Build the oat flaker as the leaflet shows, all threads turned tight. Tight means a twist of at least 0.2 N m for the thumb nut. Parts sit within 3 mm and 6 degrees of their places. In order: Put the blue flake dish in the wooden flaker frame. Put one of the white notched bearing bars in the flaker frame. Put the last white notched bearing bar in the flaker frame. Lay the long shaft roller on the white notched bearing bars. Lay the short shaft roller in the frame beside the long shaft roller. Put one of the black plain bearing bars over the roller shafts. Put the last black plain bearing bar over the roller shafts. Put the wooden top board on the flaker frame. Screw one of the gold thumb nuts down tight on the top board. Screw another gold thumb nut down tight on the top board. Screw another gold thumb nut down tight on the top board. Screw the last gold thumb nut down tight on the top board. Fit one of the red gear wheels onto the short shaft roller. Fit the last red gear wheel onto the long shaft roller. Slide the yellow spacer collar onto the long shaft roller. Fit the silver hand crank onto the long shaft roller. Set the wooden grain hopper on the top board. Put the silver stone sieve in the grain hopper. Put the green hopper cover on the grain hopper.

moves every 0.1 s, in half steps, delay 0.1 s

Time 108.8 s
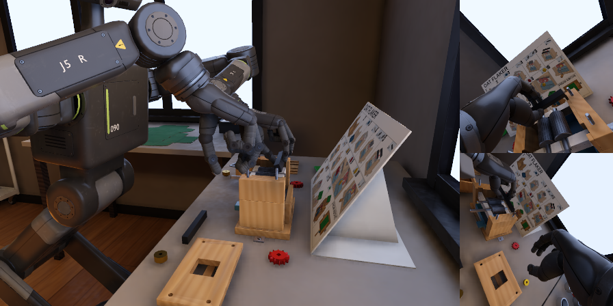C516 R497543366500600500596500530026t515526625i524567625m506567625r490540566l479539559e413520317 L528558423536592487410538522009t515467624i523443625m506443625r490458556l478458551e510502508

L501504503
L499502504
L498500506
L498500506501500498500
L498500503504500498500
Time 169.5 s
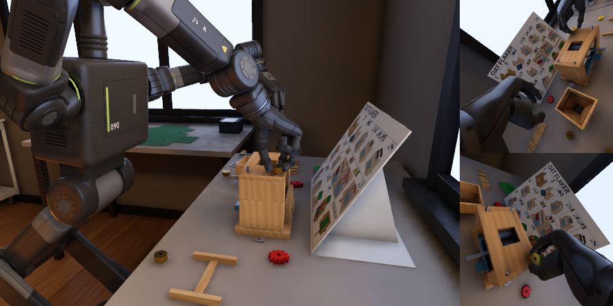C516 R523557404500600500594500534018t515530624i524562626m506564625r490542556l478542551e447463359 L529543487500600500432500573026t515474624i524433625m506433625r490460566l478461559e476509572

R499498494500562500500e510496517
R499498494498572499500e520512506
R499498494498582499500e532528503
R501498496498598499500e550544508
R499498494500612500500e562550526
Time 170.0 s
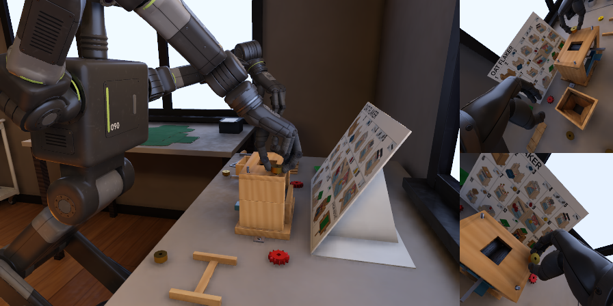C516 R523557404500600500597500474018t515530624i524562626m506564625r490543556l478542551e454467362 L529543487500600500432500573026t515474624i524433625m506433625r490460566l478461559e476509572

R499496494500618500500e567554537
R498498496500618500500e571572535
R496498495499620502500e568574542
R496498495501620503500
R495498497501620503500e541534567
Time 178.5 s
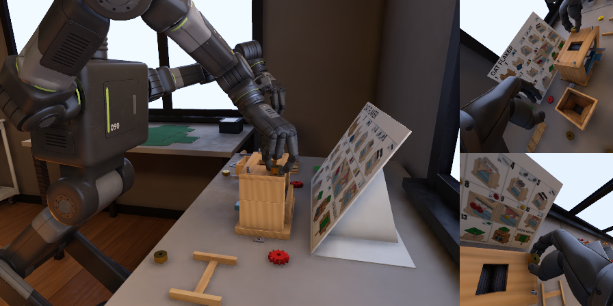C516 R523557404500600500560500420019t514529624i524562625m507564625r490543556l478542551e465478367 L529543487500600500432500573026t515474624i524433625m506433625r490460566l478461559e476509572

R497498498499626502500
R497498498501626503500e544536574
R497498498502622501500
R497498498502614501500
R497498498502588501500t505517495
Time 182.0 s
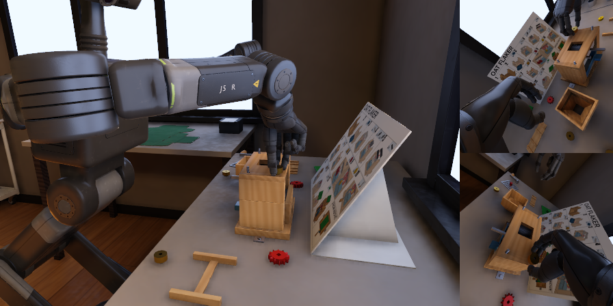C516 R523557403499600500532500595030t514525624i524569626m507569626r490540566l479539560e456517337 L529543487500600500432500573026t515474624i524433625m506433625r490460566l478461559e476509572

R499496502499466497500
R497498501498488499500
hold
hold
hold
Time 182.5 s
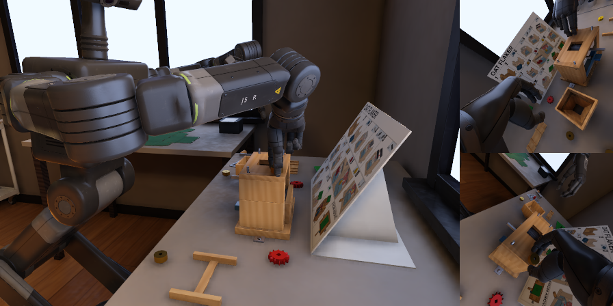C516 R523557404500600500510500599030t514525624i524569626m507569626r490540566l479539560e458518340 L529543487500600500432500573026t515474624i524433625m506433625r490460566l478461559e476509572

hold
hold
R498498496
hold
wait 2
R497496501500506500500t501504500i500495500m500495500
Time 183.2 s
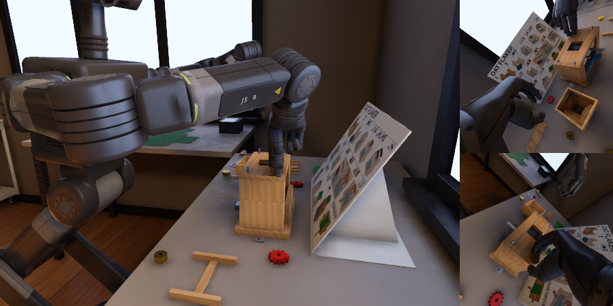C516 R523557403500600500511500599030t514525624i524569626m507569626r490540566l479539560e458518340 L529543487500600500432500573026t515474624i524433625m506433625r490460566l478461559e476509572

R499496502500514500500t501505500i500493500m500494500
R497496501500532500500t500505500i500493500m500494500
R497498501501552498500t500504500i500498499m500494499
R497498498501570498500t500499500m500494500e463470469
R497498498500584500500t502504499i499495499m500498499
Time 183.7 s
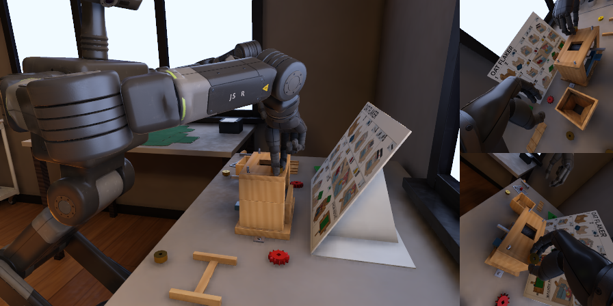C516 R523557404500600500544500590021t514528625i524564625m507562626r490540566l479539560e453515335 L529543487500600500432500573026t515474624i524433625m506433625r490460566l478461559e476509572

R496496499500588500500t503511497i498491498m499496498r500501498l500501498
R496498499501586498500t503518495i498489497m499493496r500500497l501500497
R497498501501586498500t503518495m499492496r500500497l501500497e497448508
R497498501500588500500i498489497m500492496r500500497l501501497
R497498501500590500500m500492497r500500497l501500497
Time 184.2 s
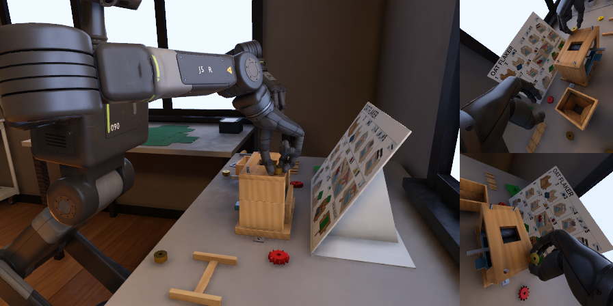C516 R523557403500600500594500533018t513529624i524563626m506562625r490540563l479539556e450503334 L529543487500600500432500573026t515474624i524433625m506433625r490460566l478461559e476508572

R497498501500596500500r500500497l500500498e541472543
R497498501500606500500r500500497l500500498
R499498502500612500500e565476574
R499498502499614502500t504518495r500501497l500501498
R499498502499614502500e566486592
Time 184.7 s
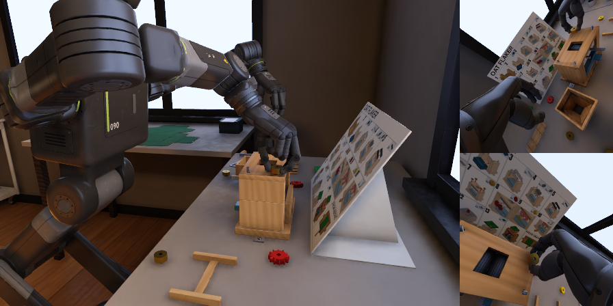C516 R523557403500600501583501444018t513529624i524562626m506562625r490540559l479540553e463497349 L529543487500600500432500573026t515474624i524433625m506433625r490460566l478461559e476509572

R499498502499614502500e558480596
R499498502499614502500t506518495r499501499l500501499e544462601 Le498502499
R499498502499614502500e538470599
R499498502499614502500e531480592
R500498500499614502500r500501499l500501499e524488585
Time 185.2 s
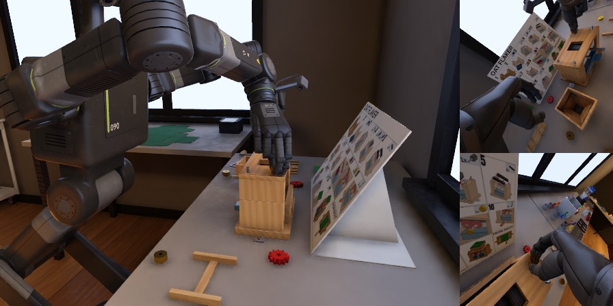C516 R523557404500600500498500400018t513529624i524562626m506562625r490542557l478541552e473491372 L529543487500600500432500573026t515474624i524433625m506433625r490460566l478461559e476508572

R500498500500606500500e519492574
R500498500500586500500
R500496500502560501500
R500498500502530501500
hold
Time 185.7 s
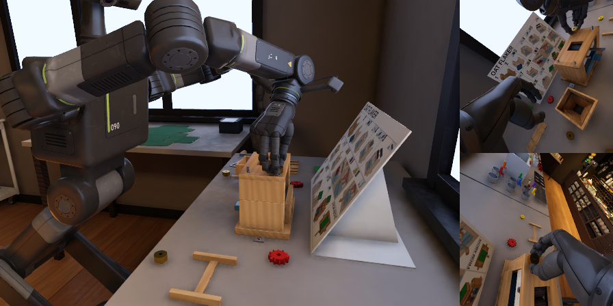C516 R523557404500600500437500422018t513529624i524562626m506562626r490542556l478542551e477492382 L529543487500600500432500573026t515474624i524433625m506433625r490460566l478461559e476508572

hold
R500496500503494499500t505514496i499492497m499493497r500501500
R500494500503482499500t502506499i500497499m500497499e498486503
R500494500502460501500t500499500i500501500m500501500r500499500
R500494500500438500500r500499500
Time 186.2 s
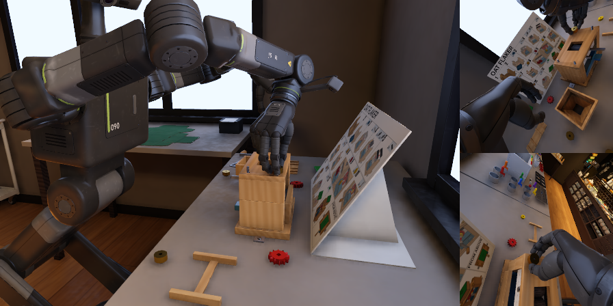C516 R523557404500600500448500414020t513529625i524564626m506563626r490543556l478542551e476490381 L529543487500600500432500573026t515474624i524433625m506433625r490460566l478461559e476508572

R500494500500414500500t500498500i499501500m500502500
R497496501502396501500t500498500i500502500m500502500e472464456
R496496499502386501500t500495500i500506500m500505500r500500501l500500501
R496498499500386500500t501497500i500505499m500505499r500500503l500498503e460470436
R496500499500386500500t502499500i500503499m500503499r500499503l501497504
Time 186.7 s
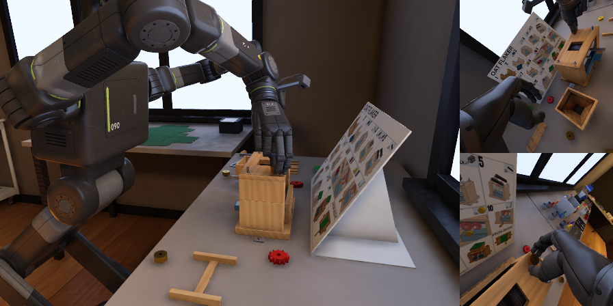C516 R523557404500600500535500406030t513524625i524569626m506569626r490542557l478542552e468482369 L529543487500600500432500573026t515474624i524433625m506433625r490460566l478461559e476508572

R496498499500386500500r500499507l501499503e451490420
R497496498500388500500m500499500l500500502
R497498498500386500500i500499500l500500502e443514410
R497500498503390499500r500500502
R497500498503392499500r500500502l500500502e446530424
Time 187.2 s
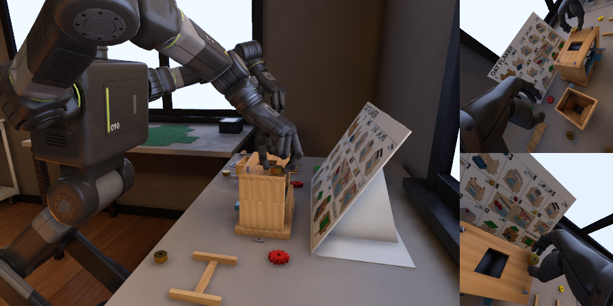C516 R523557404499600500598501480030t515525625i524569625m506569625r490541564l478540556e455483347 L529543487500600500432500573026t515474624i524433625m506433625r490460566l478461559e476508572

R499500497501404498500e459520450
R499498497501416498500l500500502
R499496497500426500500
R498500499500426500500
R500500500501426498500l501500501e507578473
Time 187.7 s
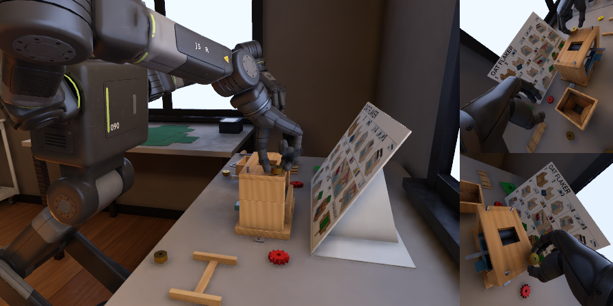C516 R523557404500600500585500553029t515525625i524569625m506569625r490541566l478540558e448491337 L529543487500600500432500573026t515474624i524433625m506433625r490460566l478461559e476508572

R498502499501426498500e515598479
R498502496500430500500
R498498496500434500500l500499501
R496500499500452500500
R497498501
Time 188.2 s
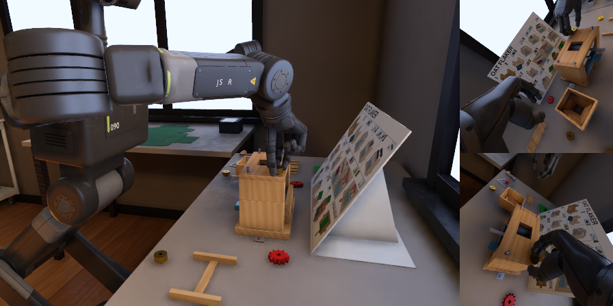C516 R523557404500600501543500590029t515525625i524568625m506569625r490541566l479539560e452508335 L529543487500600500432500573026t515474624i524433625m506433625r490460566l478461559e476508572

hold
hold
hold
R498500499t500504500i500497500m500496500
R498500499498504499500t500505500i500496500m500495500
R498500499498530499500t500505500i500496500m500495500
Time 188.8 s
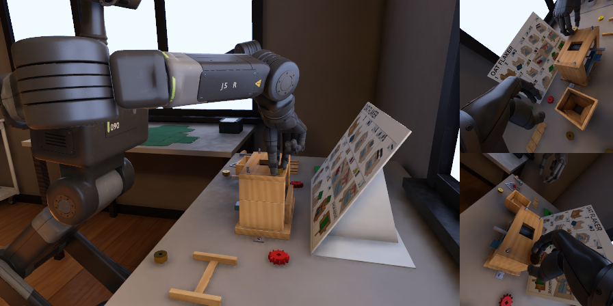C516 R523557404500600500542500591024t515527625i524566625m506566625r490541566l478539560e453508335 L529543487500600500432500573026t515474624i524433625m506433625r490460566l478461559e476508572

R498498499500560500500t501500500i500496500m500495500
R497496498501570498500t501500500i500496500m500495500
R496498499501566498500t501507498i500498499m500497498l500500499
R498498499500560500500t502519495i499493498m500492496r500500498l501501498
R498498499500554500500t503529489i498488495m499486493r500500497l501500497
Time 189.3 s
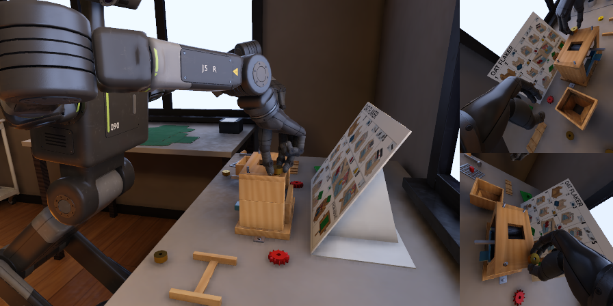C516 R523558404500600500583500556020t515529624i524563625m506564625r490541565l479539559e449499334 L529543487500600500432500573026t515474624i524433625m506433625r490460566l478461559e476508572

R498496499500548500500t504530488i498486495m499485493l501501497
R498496499501544498500t503530488m499484493r500500497e505474513
R498496499500542500500r500500497l500500498
R498496499500542500500l500500498
R500496500500544500500i497486495r500500497l500500498
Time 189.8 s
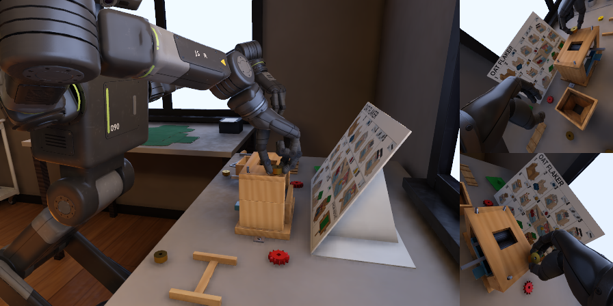C516 R523558404500600500598500520017t513531624i525562625m505562625r490540561l479540555e450494337 L529543487500600500432500573026t515474624i524433625m506433625r490460566l478461559e476509572

R499496497500544500500
R499496497500542500500t507529488r500501497l500501498
R499496497500542500500
R499496497500544500500
R499496497500542500500t509530488r499501498l500501498e521482529
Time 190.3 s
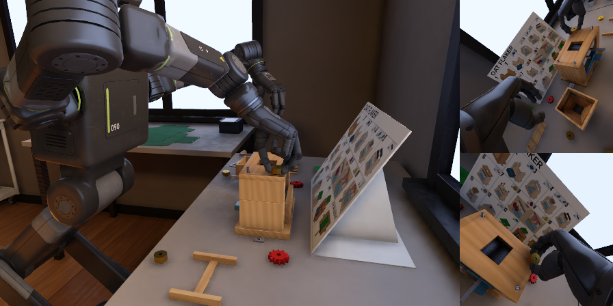C516 R523558404500600500598500483016t511531624i525561625m505563625r490541558l479541553e456492343 L529543487500600500432500573026t515474624i524433625m506433625r490460566l478461559e476509572

R498496496500526500500
R498496496
R498496496500504500500
hold
Rt511530487i496487495r500501500
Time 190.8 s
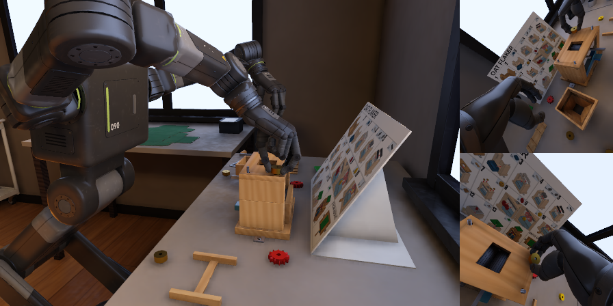C516 R523558404500600500596500471016t511531624i525561624m505563625r490542556l478542551e457490346 L529543487500600500432500573026t515474624i524433625m506433625r490460566l478461559e476508572

R498496496500510500500
R498496496500530500500
R498496496500544500500
R499496497500550500500t512530488
R498496496500540500500
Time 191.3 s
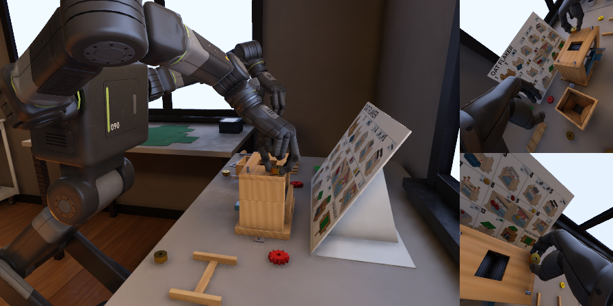C516 R523558404500600500586500448016t511531624i524561625m505563625r490543556l478542551e461489351 L529543487500600500432500573026t515474624i524433625m506433625r490460566l478461559e476508572

R498496496500522500500
hold
hold
R498496496500522500500t513530487e511494520
R498496496502542501500
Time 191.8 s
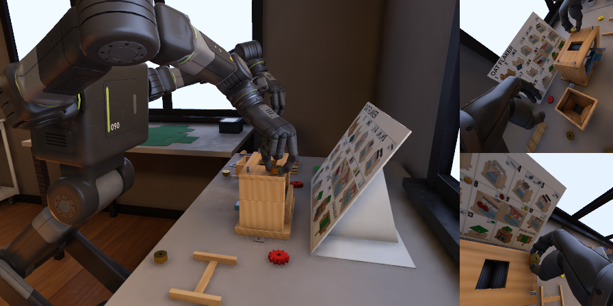C516 R523558404501600500578499437016t511531624i524561625m505563625r490543556l478542551e463489354 L529543487500600500432500573026t515474624i524433625m506433625r490460566l478461559e476508572

R498496496500552500500
R498496496500548500500t514531487i497486495
R498496496499532502500e515498527
hold
Rt516531486i496486494
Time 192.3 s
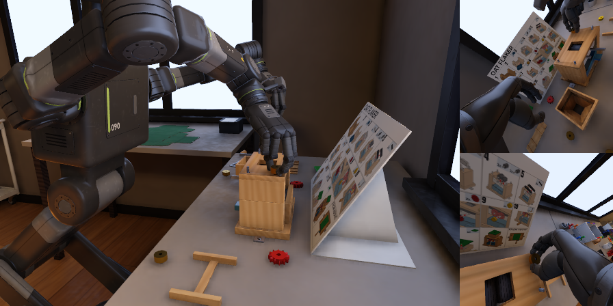C516 R523558404500600499555499417016t511531624i525561625m505563625r490543556l478542551e467489361 L529543487500600500432500573026t515474624i524433625m506433625r490460566l478461559e476509572

hold
hold
R495496497500522500500t517531486m500486494
R497496498500540500500
R500498500503550499500
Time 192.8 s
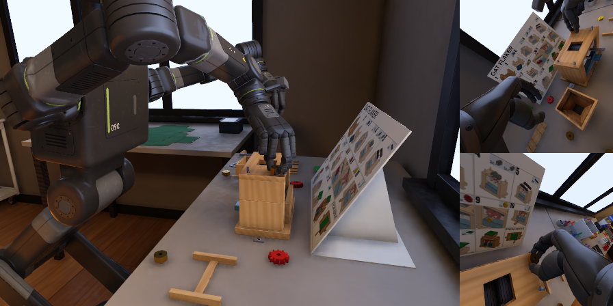C516 R523558404500600499544499410017t512530624i523562625m505561625r490543556l478542551e469489363 L529543487500600500432500573026t515474624i524433625m506433625r490460566l478461559e476509572

R500498500502548501500e519506535
R500498500500532500500
hold
Rt515532486m500489495
hold
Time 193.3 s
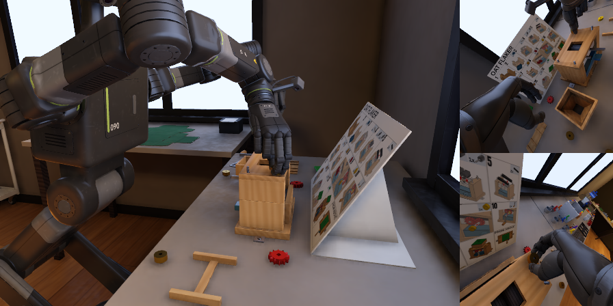C516 R522558404500600499523499403017t514530624i523563625m505561625r490543556l478542551e471490368 L529543487500600500432500573026t515474624i524433625m506433625r490460566l478461559e476508572

hold
R503496499503520499500
R503496499503540499500
R503498499500550500500e515504535
R503498499500548500500e512490542
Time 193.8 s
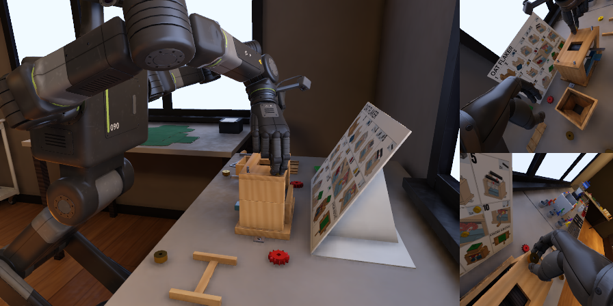C516 R522558404500600499502499400017t514530624i523563625m505561625r490543556l478542551e473491371 L529543487500600500432500573026t515474624i524433625m506433625r490460566l478461559e476508572

R503496499501530498500
hold
R501496498503504499500
hold
hold
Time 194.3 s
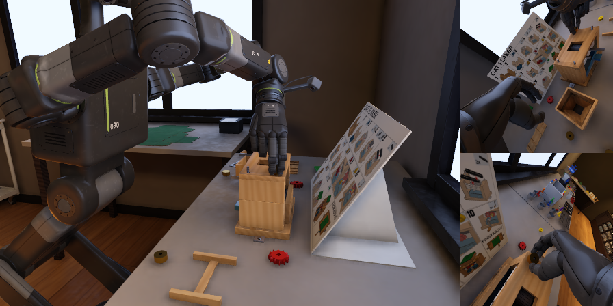C516 R523558404500600500489500401017t513531624i523563625m505561625r490543556l478542551e474490374 L529543487500600500432500573026t515474624i524433625m506433625r490460566l478461559e476508572

R503498499500522500500
R501498498500540500500e511504530
R501496498501550498500e508494535
R501496498503548499500
R501496498503532499500
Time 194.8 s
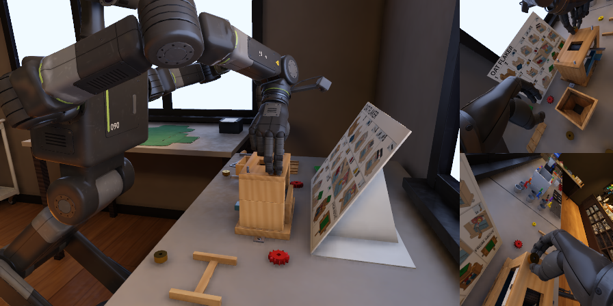C516 R523558404500600499460499408017t511531624i523563625m505562625r490543556l478542551e475490380 L529543487500600500432500573026t515474624i524433625m506433625r490460566l478461559e476508572

hold
hold
Rt519531486i497483494
hold
R502498497501514498500e501494513
R502498497501532498500e501492523
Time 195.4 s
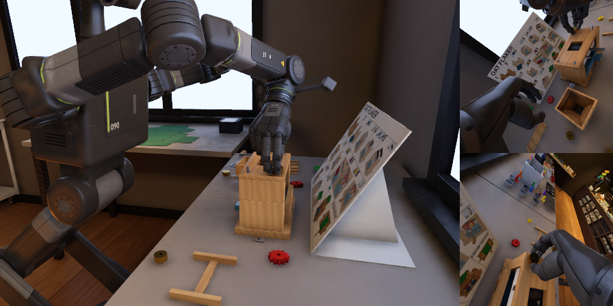C516 R523558404500600499454499411016t510532623i523563625m505561625r490543556l478542551e476490381 L529543487500600500432500573026t515474624i524433625m506433625r490460566l478461559e476508572

R502496497501546498500i497482493m500489495
R502496497503552499500
R502496497503542499500
hold
hold
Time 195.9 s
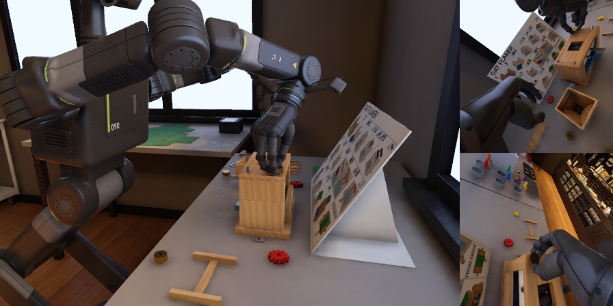C516 R523558404500600499428499430015t507533623i524563625m505561625r490543556l478542551e477492384 L529543487500600500432500573026t515474624i524433625m506433625r490460566l478461559e476508572

Ri497481492
hold
Rt513523492i497485495m500492497
R502494497501496498500t506508498i498495498m500498499
R501492496501486498500t500499500i499501500m500501500
R499494497503462499500t501498500i499502500m500501500e492478497
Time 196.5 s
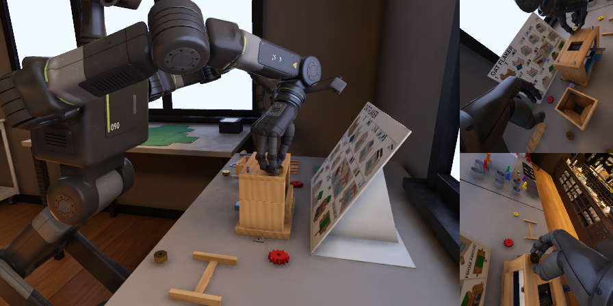C516 R523557404500600499431499427016t506532623i524564625m505562625r490543556l478542551e477492384 L529543487500600500432500573026t515474624i524433625m506433625r490460566l478461559e476508572

R499494497502436501500t501498500i499502500m500501500
R499496497502408501500t501498500i500502500m500502500
R499496497502388501500t502494500i500505500m500505499r500499501l500499501e471456461
R496498499500382500500t506494501i500503500m501505499r500499504
R496498499500380500500t508495501m501504500l501498505
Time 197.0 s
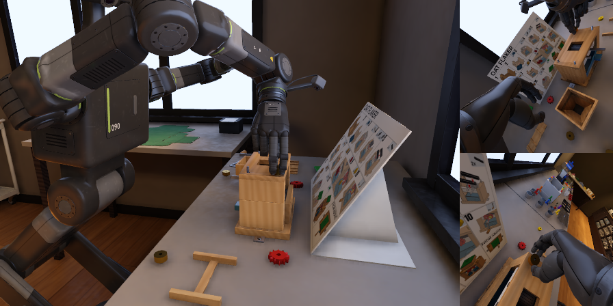C516 R523557404500600500505500400028t509525623i524569625m505567625r490542557l478541552e471482376 L529543487500600500432500573026t515474624i524433625m506433625r490460566l478461559e476508572

R496502499500378500500t506499501r500499507l501499504e463498413
R497502501500382500500l501498504
R497500501500402500500r500499505l500500504
R498498499500428500500r500500502
R498498499500460500500r500500502l500500502
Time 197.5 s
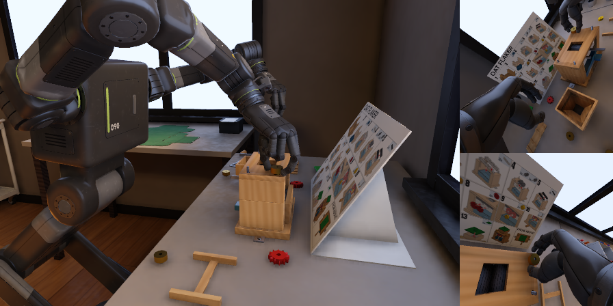C516 R523557404500600500583500444030t515524624i524569625m506569625r490540565l478539558e461483355 L529543487500600500432500573026t515474624i524433625m506433625r490460566l478461559e476508572

hold
Rl501500501
hold
R497498498
Rt500505500i500496500m501496500
R495496497
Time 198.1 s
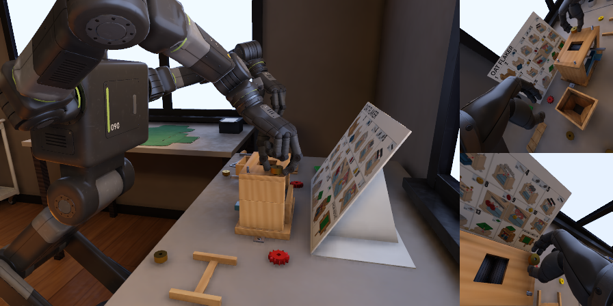C516 R523558404500600500587500450030t515524624i524569625m506569625r490541566l479539560e460483353 L529543487500600500432500573026t515474624i524433625m506433625r490460566l478461559e476508572

R498496496503508499500i500496500m500495500
R497496498503522499500t500499500i500496500m500495500
R498498499500532500500t500499500i500496500m500495500e517492531
R498498499500536500500t500501500i500501500m500499500
R497498501500538500500t501513497i499496499m499495498r500500498l500500499
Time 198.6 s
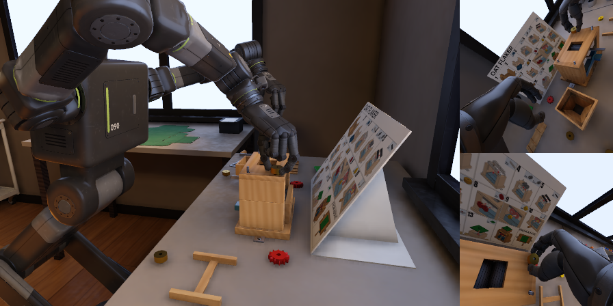C516 R523557404500600500577500437022t515526624i524563625m507564626r490541566l479539560e462482358 L529543487500600500432500573026t515474624i524433625m506433625r490460566l478461559e476509572

R496498499500538500500t503525492i498491497m499490495r500500497l500500497
R497498498500536500500t503526491i498487496m499488494
R498498499500536500500r500500497l501500497
R498498499500528500500t505526490i498486495m500488495r500500497l501501498
Rt507528489m500487494l501501498
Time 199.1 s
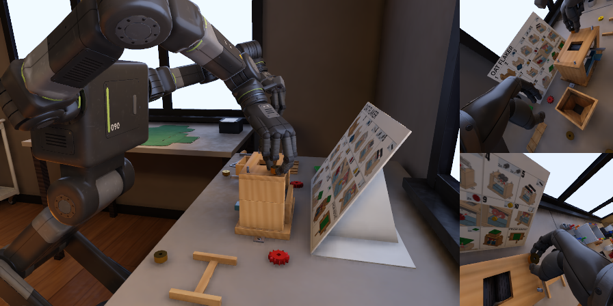C516 R523557404500600501553500415017t511530624i524563625m505562624r490540563l479539556e466483364 L529543487500600500432500573026t515474624i524433625m506433625r490460566l478461559e476508572

R497498498500504500500t509528489r500500497l500500498
Rl500500498
hold
Ri497486495r500501497l500501498
hold
hold
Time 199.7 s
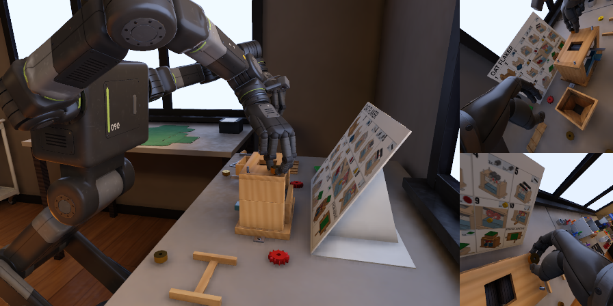C516 R523557404500600500550500413017t511531624i524562625m506562625r490541558l479541552e467483364 L529543487500600500432500573026t515474624i524433625m506433625r490460566l478461559e476508572

R496498495t510528489r500501499l500501499
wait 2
Rt510528489r499501499
hold
R497498498500506500500
R497496498500524500500e510498521
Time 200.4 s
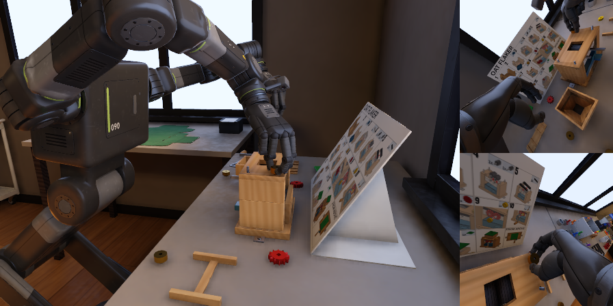C516 R523557404500600501550500413017t512531624i524562625m506562624r490542556l478542551e467483364 L529543487500600500432500573026t515474624i524433625m506433625r490460566l478461559e476508572

R498496496500546500500t511528488
R499498497500558500500
R498498499500556500500
R498496499500536500500t515529489m499488495
R498496499500516500500
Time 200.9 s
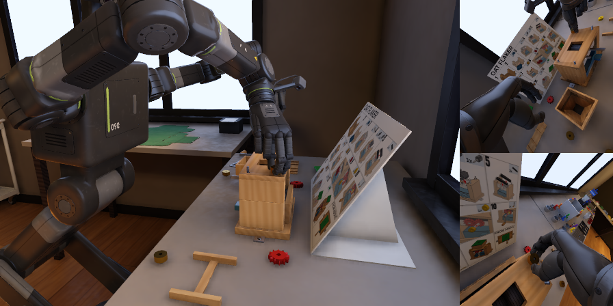C516 R523557404500600500513500401016t508532623i524561625m506562624r490543556l478542551e471485372 L529543487500600500432500573026t515474624i524433625m506433625r490460566l478461559e476508572

Rt518528489
Rt519528488i496486494
hold
R499498497500512500500e503500509
R499496497500530500500
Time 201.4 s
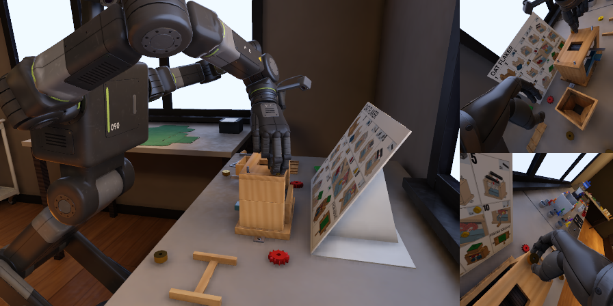C516 R523557404500600500508500400015t508532623i524562625m505561624r490543556l478542551e471485373 L529543487500600500432500573026t515474624i524433625m506433625r490460566l478461559e476508572

R499496497500544500500t520529488i497484494
R501496498501550498500
R507496497501542498500t520528488m500495498
hold
Ri497482493
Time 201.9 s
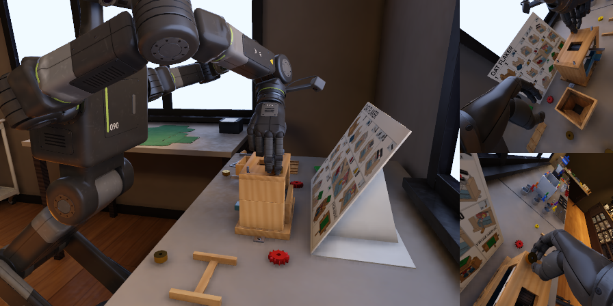C516 R521557404499600500477500403011t509534623i523563625m505556622r490543556l478542551e474489377 L529543487500600500432500573026t515474624i524433625m506433625r490460566l478461559e476508572

Rt509528489i498484495m500491496
hold
Rt510527490
Rt510515495i498490497m500498499r500500502l500499501
Rt508496501i499502500m501510502r500499504l501497503
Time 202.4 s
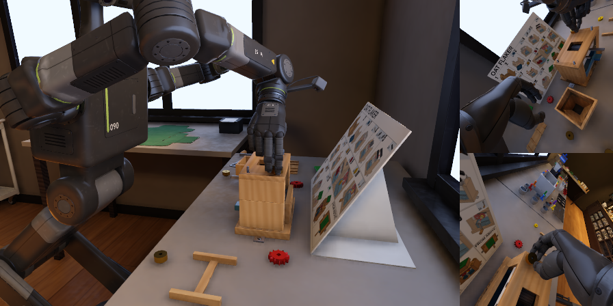C516 R521557404499600500476500403007t506537622i525562625m506555623r490542556l478542551e474489377 L529543487500600500432500573026t515474624i524433625m506433625r490460566l478461559e476508572

Rt506484502i499511500m501514502r500499506l501498507
Rt507482502i500512500m501515502r500499504
R504498498501500498500t509484502i500510500m500513501
Rt506493501i500504500m500507501r500500502l500500502
Rt503499500i499500500m500503500
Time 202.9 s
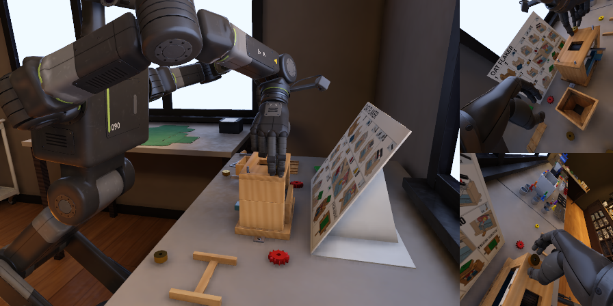C516 R523557403500600500475500403043t514517624i524575625m506574625r490541563l479539558e474489377 L530543487500600500432500573026t515474624i524433625m506433625r490460566l478461559e476508572

R496496499t501502500i500499500r500500502l500500501
R497488498r500500502
R497476498e494482505
R492460494500492500500r500499501
R484448491500478500500r500499501
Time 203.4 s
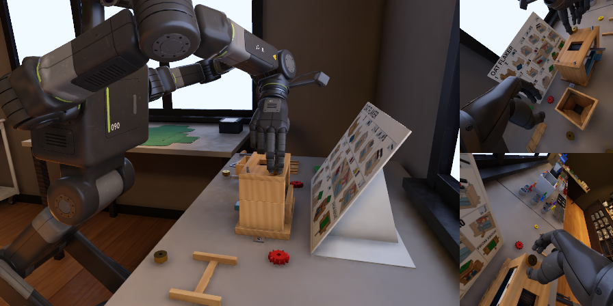C516 R522553403500600500477500403040t516519624i524574625m506574625r490541565l478539559e472485377 L529543487500600500432500573026t515474624i524433625m506433625r490460566l478461559e476508572

R474452485500456500500
R469462478500436500500
R465480473500420500500
R465492473500414500500e440478417
R462502474500410500500e435490411
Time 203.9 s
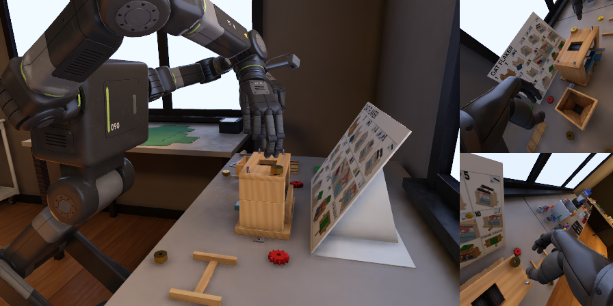C516 R515546398500600500535500406040t516519624i524574625m506574625r490540566l478539559e461477360 L529543487500600500432500573026t515474624i524433625m506433625r490460566l478461559e476508572

R459508474500410500500e428502407
R453514473500410500500
R451518473500410500500
R447522475500408500500
R445526477500410500500e401556412
